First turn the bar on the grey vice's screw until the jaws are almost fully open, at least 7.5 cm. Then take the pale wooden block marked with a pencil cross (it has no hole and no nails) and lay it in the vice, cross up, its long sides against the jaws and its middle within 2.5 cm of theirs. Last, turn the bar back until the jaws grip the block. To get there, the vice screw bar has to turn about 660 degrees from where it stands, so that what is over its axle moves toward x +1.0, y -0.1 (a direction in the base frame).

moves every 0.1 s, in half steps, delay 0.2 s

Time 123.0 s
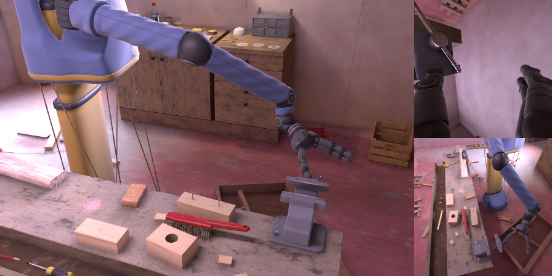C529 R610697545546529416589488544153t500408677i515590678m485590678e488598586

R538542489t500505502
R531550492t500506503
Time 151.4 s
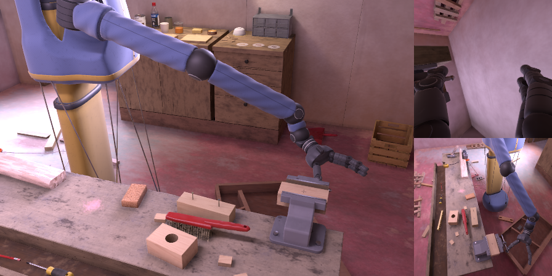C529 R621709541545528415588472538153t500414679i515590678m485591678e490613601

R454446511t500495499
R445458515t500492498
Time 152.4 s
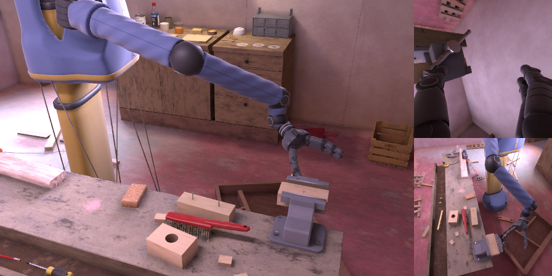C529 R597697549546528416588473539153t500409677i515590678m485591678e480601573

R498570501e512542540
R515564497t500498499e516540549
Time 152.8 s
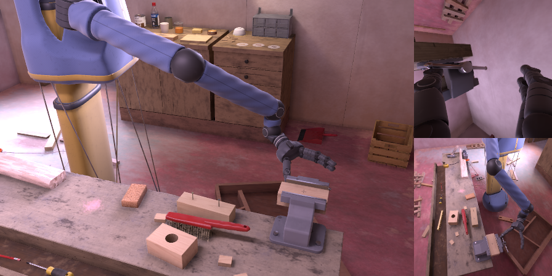C529 R594711549545528415589475539153t500402674i515590678m485591678e481608578

R529524493t500506502
R524512493t500507503
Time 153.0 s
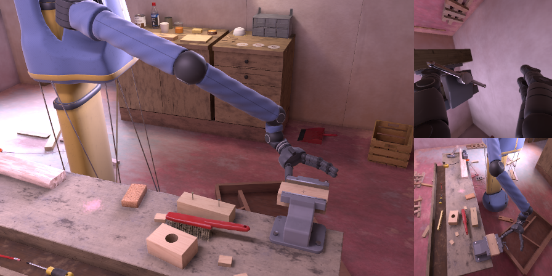C529 R598719547545527415589475539153t500400673i515590678m485591678e483614586

R523506495t500508504
R526504495t500509505
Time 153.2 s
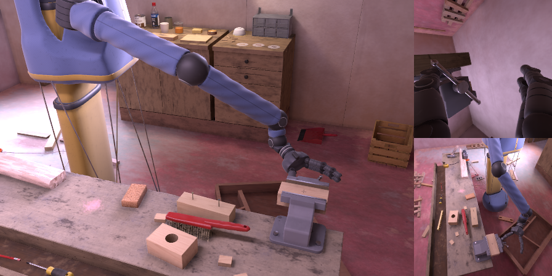C529 R600721546545527415589475538153t500401673i515590678m485591678e484615587

R526500495t500510505
R524498496t500514506
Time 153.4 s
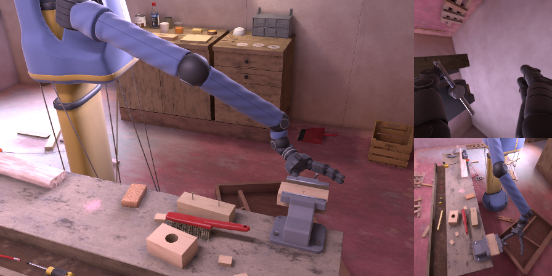C529 R603722545545528415589475538153t500401673i515590678m485591678e485616590

R521496496t500518508
R516496499t500521510
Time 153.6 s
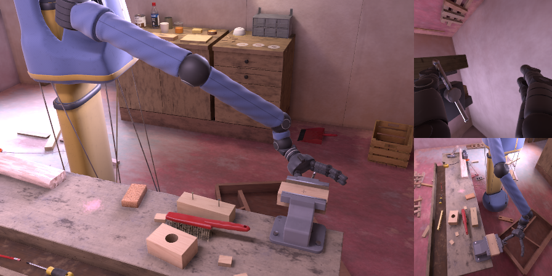C529 R605722544544528415589475538153t500397671i515590678m485591678e486618593

Rt500525511
Rt500528512
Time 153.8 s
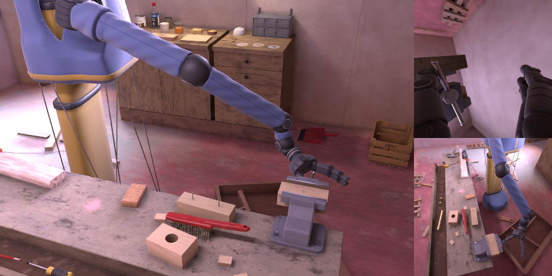C529 R606723544543528414590476537153t500395670i515590678m485591678e486619595

Rt500531513
R508494502t500533513
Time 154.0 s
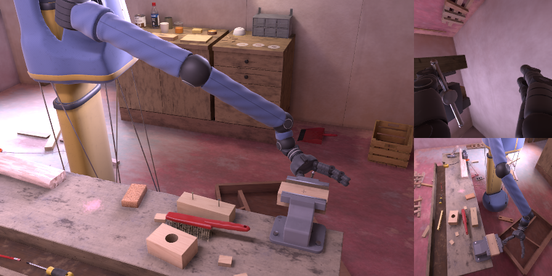C529 R607723544543529414590476537153t500395670i515590678m485591678e486619595

R500490507t500535514
R487486513t500536513
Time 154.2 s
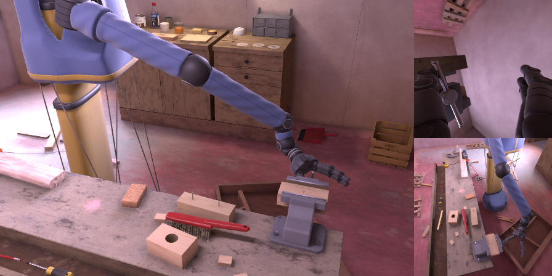C529 R607723544543529414590476537153t500397671i515590678m485591678e486619595

R472480526t500535512e495478470
R461472542t500532510
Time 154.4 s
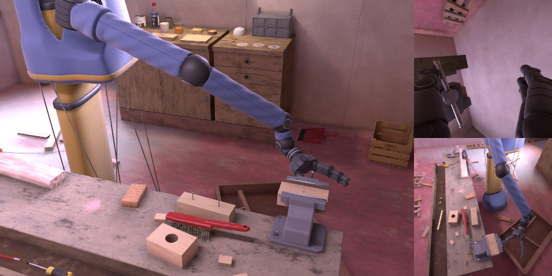C529 R606723544543529414590476537153t500400673i515590678m485591678e486619594

R475472560
R492478565t500517504
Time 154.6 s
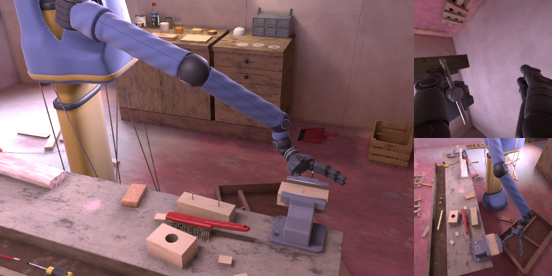C529 R603722545544528415589475538153t500411678i515590678m485591678e485616590

R496476574t500490497
R490470576t500477493e508510523
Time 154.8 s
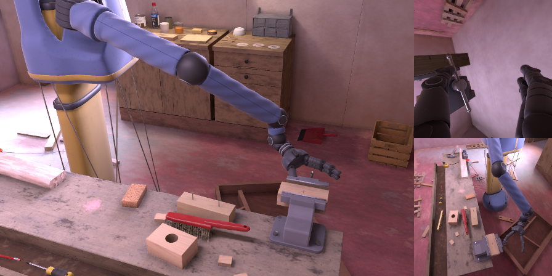C529 R600719551545528416588474539137t500431684i515590678m485591678e484613587

R487472561t500476493e508508523
R490478540t500484495
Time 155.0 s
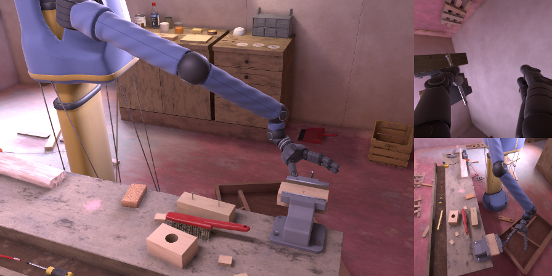C529 R600717559545528415588474539135t500433684i515590678m485591678e485614588

R497486524
R499494513
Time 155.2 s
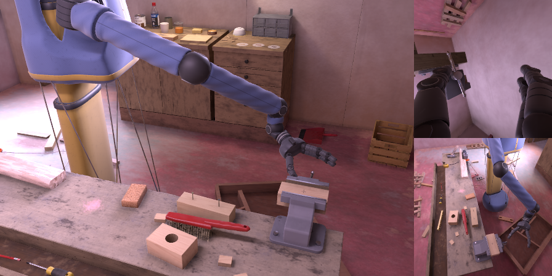C529 R599714566545528415588474539153t500415679i515590678m485591678e485614589

hold
hold
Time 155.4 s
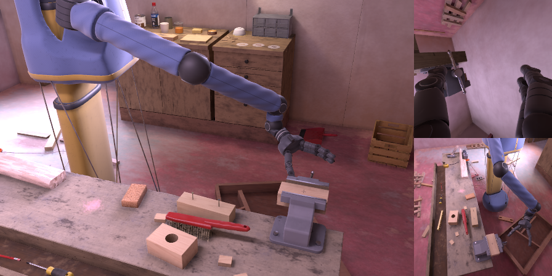C529 R599713568545528415588474539153t500409677i515590678m485591678e485615590

hold
hold
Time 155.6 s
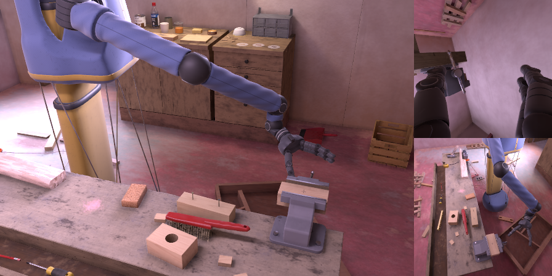C529 R599713569545528415588474539153t500408677i515590678m485591678e485615590

hold
hold
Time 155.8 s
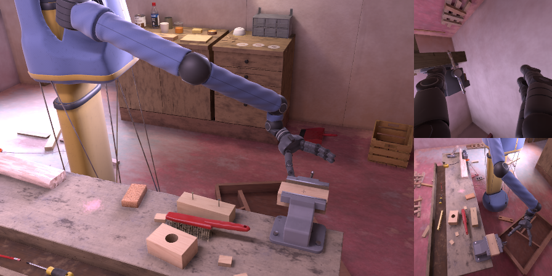C529 R599713569545528415588474539153t500408677i515590678m485591678e485615590

hold
hold
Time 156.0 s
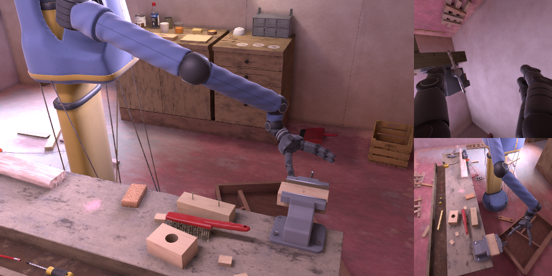C529 R599713569545528415588474539153t500408677i515590678m485591678e485615590

hold
hold
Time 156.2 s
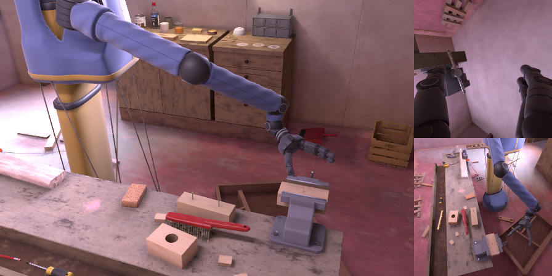C529 R599713569545528415588474539153t500408677i515590678m485591678e485615590

hold
hold
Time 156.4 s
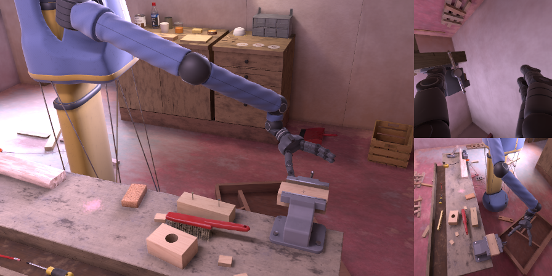C529 R599713569545528415588474539153t500408677i515590678m485591678e485615590

done
